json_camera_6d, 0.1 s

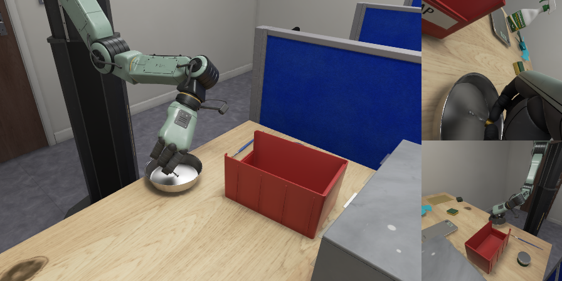R -120 68 808, -48 74 47, -4 51 -86, 0, tips 22 43 129, 25 69 131, 8 53 80, -14 50 72. Camera 517, 0 -86 -51
{"arm": {"position": [-0.120, 0.068, 0.808], "rotation": [0.877, 0.431, 0.211, -0.045, 0.511, -0.858], "gripper": 0.000, "thumb": [0.022, 0.043, 0.129], "index": [0.025, 0.069, 0.131], "middle": [0.008, 0.053, 0.080], "ring": [-0.014, 0.050, 0.072]}}

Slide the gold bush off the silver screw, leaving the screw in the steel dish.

{"arm": {"position": [-0.122, 0.063, 0.805], "rotation": [0.867, 0.445, 0.222, -0.043, 0.512, -0.858], "gripper": 0.000, "thumb": [0.023, 0.045, 0.128], "index": [0.025, 0.066, 0.129], "middle": [0.008, 0.052, 0.081], "ring": [-0.014, 0.050, 0.071]}}
